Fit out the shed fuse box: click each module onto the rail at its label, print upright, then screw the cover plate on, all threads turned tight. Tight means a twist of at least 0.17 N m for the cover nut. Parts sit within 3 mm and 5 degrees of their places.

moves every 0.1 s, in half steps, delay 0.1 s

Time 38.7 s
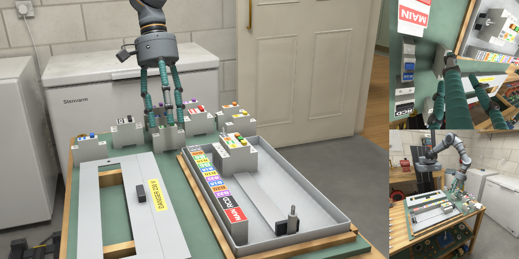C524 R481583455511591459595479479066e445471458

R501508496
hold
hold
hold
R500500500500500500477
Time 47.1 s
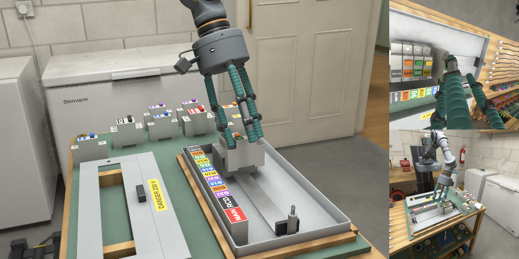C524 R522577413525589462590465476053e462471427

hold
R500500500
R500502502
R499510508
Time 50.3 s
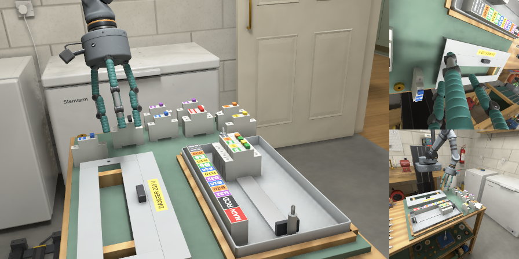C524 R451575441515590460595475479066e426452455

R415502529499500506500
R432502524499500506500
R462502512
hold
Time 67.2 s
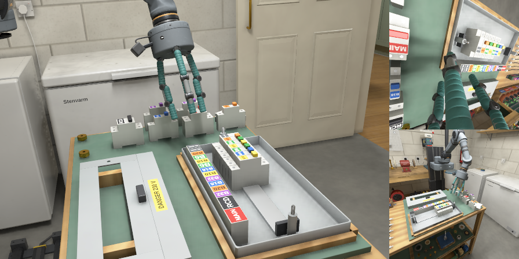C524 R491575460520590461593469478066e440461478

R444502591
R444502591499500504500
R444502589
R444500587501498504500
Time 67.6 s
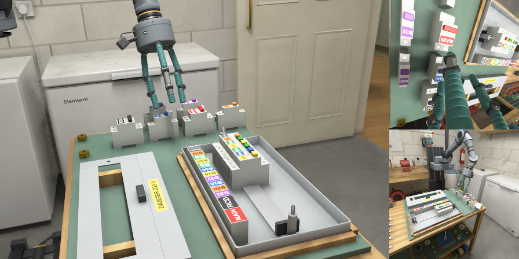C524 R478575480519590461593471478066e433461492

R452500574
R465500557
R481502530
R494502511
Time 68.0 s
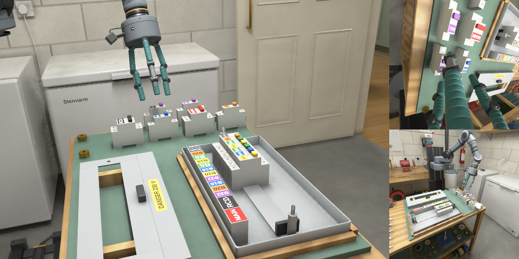C524 R469575494518590461594472479066e427461501

hold
hold
hold
hold
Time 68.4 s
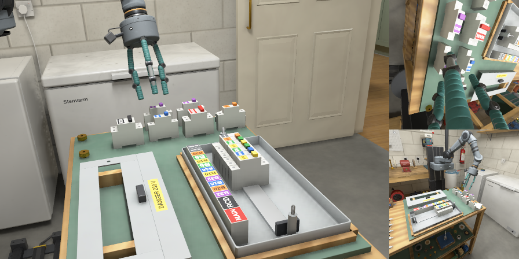C524 R469575495518590461594473479066e427461501

R500500498
hold
hold
hold
R507516493
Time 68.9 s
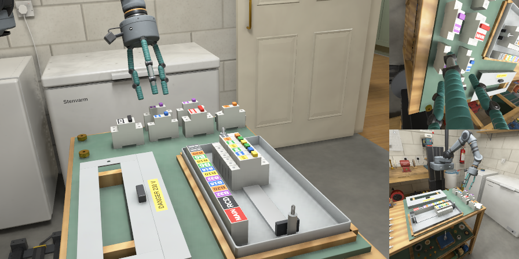C524 R469575495518590461594473479066e427461500

R514532486498502502500
R515540482
R510538485500500500500
R503522490
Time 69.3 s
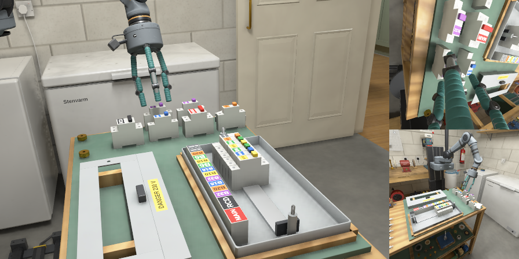C524 R471582492516590460594473478066e432467501

R501508496
hold
hold
hold
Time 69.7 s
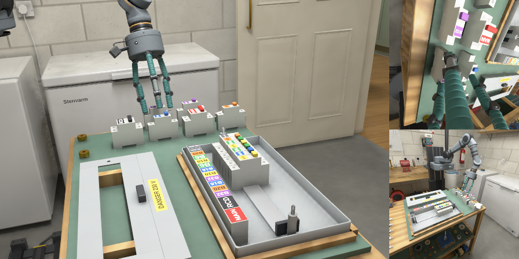C524 R471584491517590460594473478066e433467501

R500500500500500500476
hold
hold
hold
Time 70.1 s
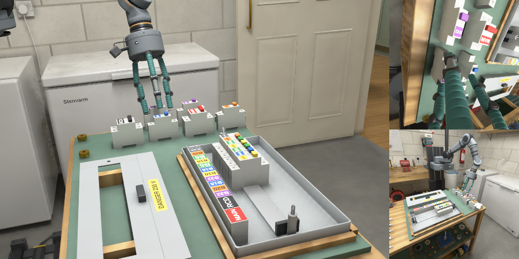C524 R471584491517590460594473478057e433467501

hold
hold
hold
hold
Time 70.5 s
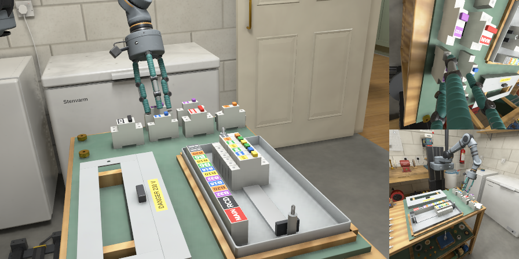C524 R471584491517590460594473478053e433467501

hold
hold
R500472498
R503442494
R509422479
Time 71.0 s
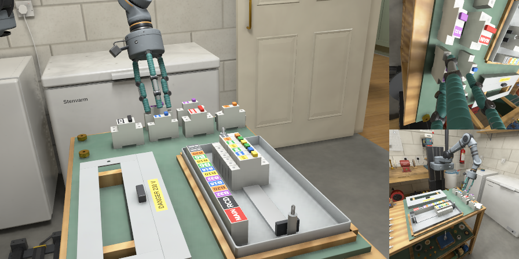C524 R472580491517590461594473479053e431463498

R520418461
R535430441
R545446428
R551464417
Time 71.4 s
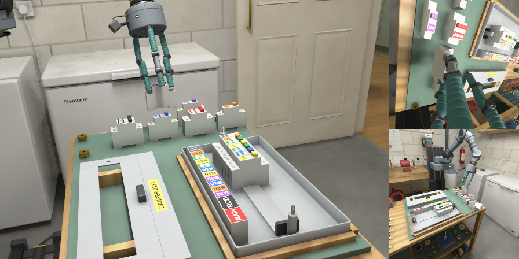C524 R477564481517590461594473478053e429455486

R551478415
R552486411
R554494411
R554498411
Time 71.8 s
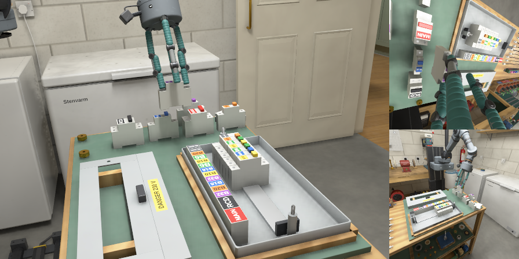C524 R489559462516590461594473478053e435454473

R554500413500502498500
R554498413
R554498411
R554500411
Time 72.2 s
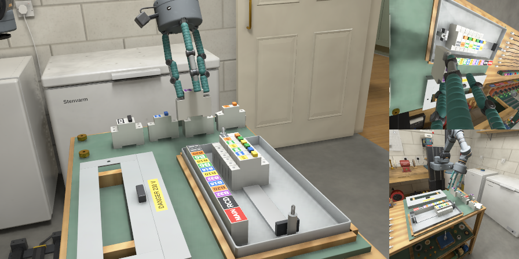C524 R501559442516590461594473477053e442458461

R554500411
R554498411
R554498413
R554500411
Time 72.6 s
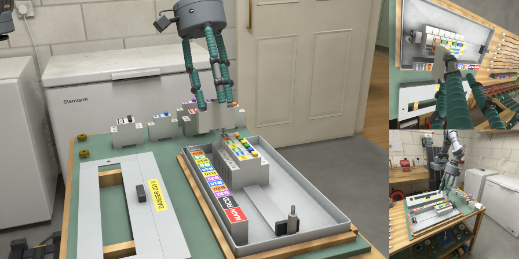C524 R512559423516591461594474477053e449465448

R554502413
R548514422500500498500
R542530436
R528550460
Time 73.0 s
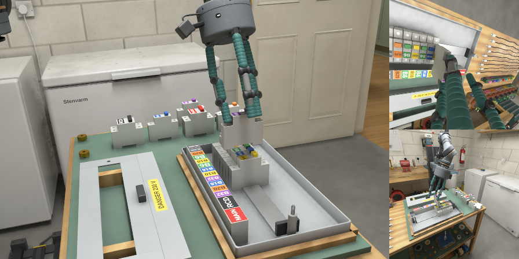C524 R523562405516591461594474477053e456476437

R515562482
R505562497
R500554502
R499532504500500500500
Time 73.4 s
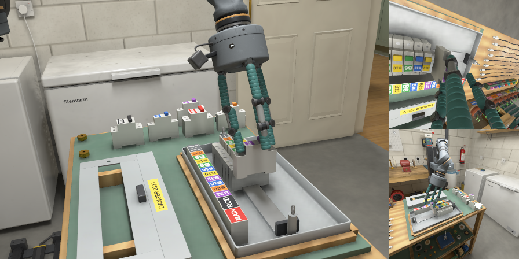C524 R526575401516590461593473477053e460484435

R500512502
hold
hold
R497508508
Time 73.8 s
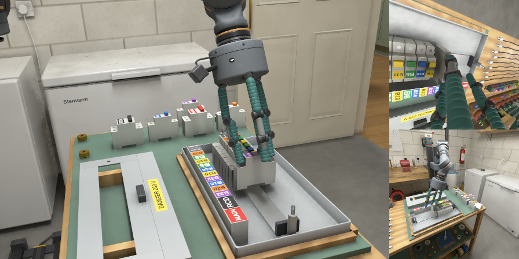C524 R526578401516590461594473477053e460486435

R496520514500502500500
R498524512
R499520508
R500518502
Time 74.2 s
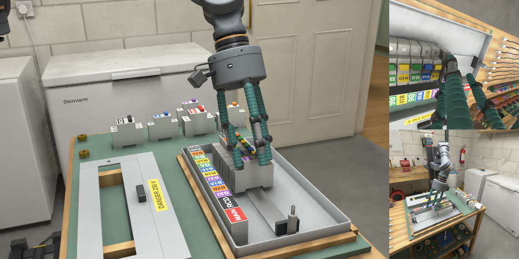C524 R525582403516590460593473476053e461488437

R500518500
R500524500
R500530500
R500530500
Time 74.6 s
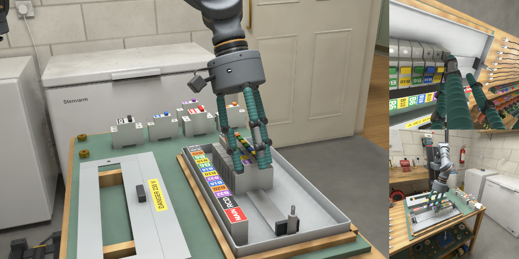C524 R525583403517590460593472476053e461489437

hold
hold
R500514500500500500513
R498498502
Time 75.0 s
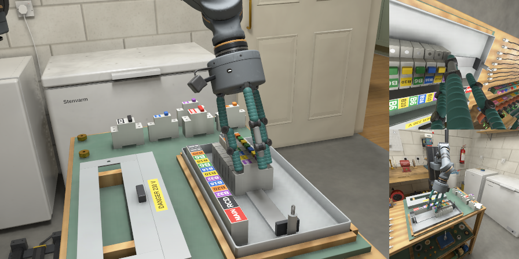C524 R525583403517590460593473477053e461489437

R495476507
R487456518
R467458545
R449474569
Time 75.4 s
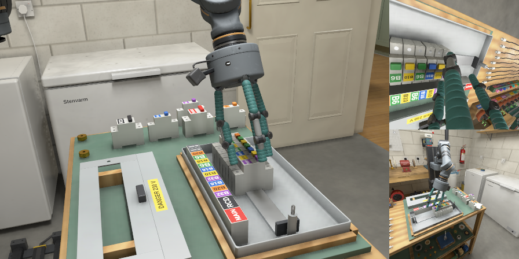C524 R523577406517590460593472477066e458480441

R443488584
R440496586
R438500586500500502500
R438502586e470470566
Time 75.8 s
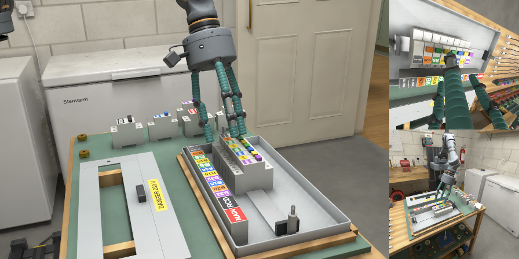C524 R511575425517590460593472477066e452469454

R438502586e469474568
R438502588500500502500
R440500586
R441500584502498502500
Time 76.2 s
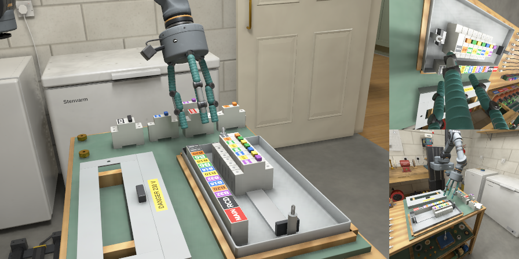C524 R497575444518590460593472478066e445463468

R439502584
R438502586
R440500586
R443500582
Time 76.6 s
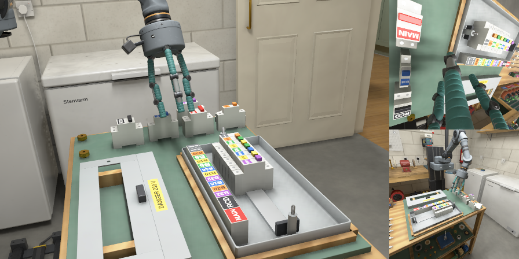C524 R484575462518590461594472479066e437460481

R451502571
R461502555
R479502529
R493500507
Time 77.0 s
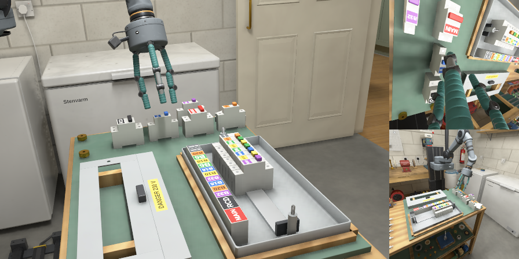C524 R474575477518590461594473479066e432459490

hold
hold
R505518493
R510536485
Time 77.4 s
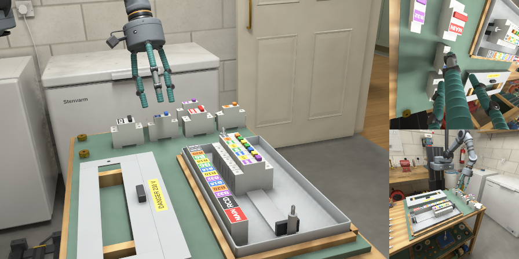C524 R474575477517590461594473479066e433460490

R513542482
R511538483502500498500
R505524491
hold
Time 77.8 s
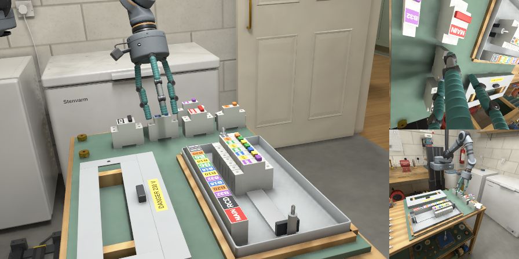C524 R476584473517591461594473478066e438465489

hold
hold
hold
R500500500500500500477
hold
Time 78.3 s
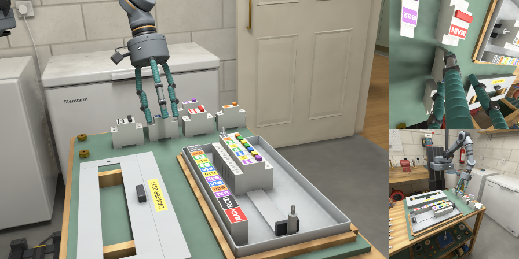C524 R476584473517591461594473478066e438465489

hold
hold
hold
hold
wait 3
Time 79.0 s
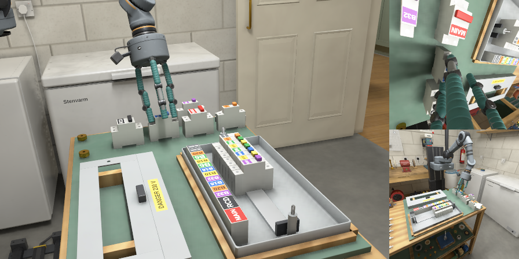C524 R476584473517591461594473478054e438465489

hold
hold
hold
hold
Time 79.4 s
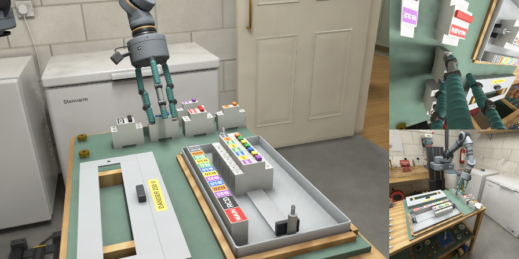C524 R476584473517591462594473478053e438465489

hold
R500474498
R503446494
R511424479
R522418463
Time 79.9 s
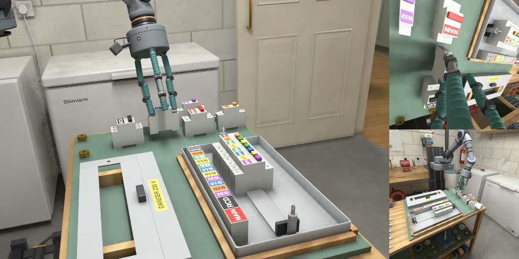C524 R477574471518591462594473479053e433458485

R537428445
R547446432
R552464423
R555476417
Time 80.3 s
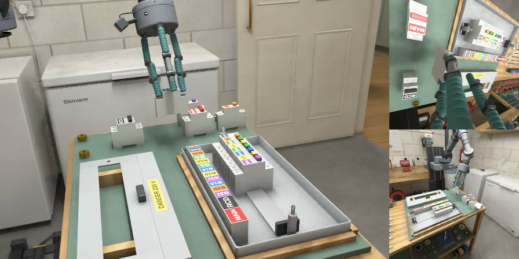C524 R487561457517591462594473478053e433453473

R557484416
R557492416
R557498416
R558498414
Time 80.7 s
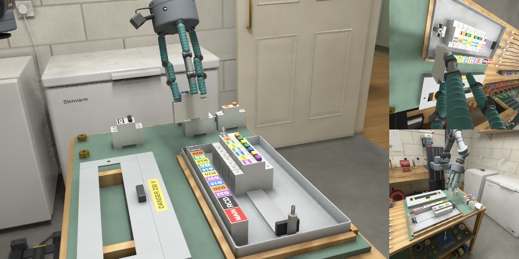C524 R499559439517591462594473478053e440456461

R558498414
R557498416
R557498416
R557498416
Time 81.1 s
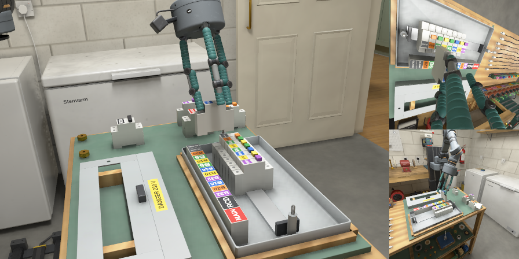C524 R511559420517591462594474478053e448462448

R557500416
R557504418
R552516425500502498500
R544530438
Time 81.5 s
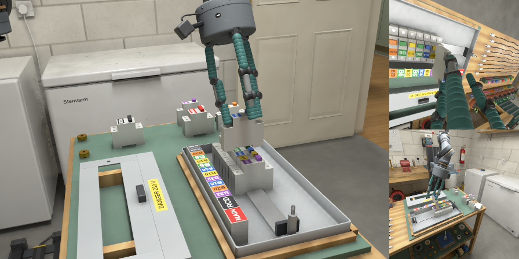C524 R523561402516591462594474477053e455474436

R530548462
R515562484
R506562499
R502552502
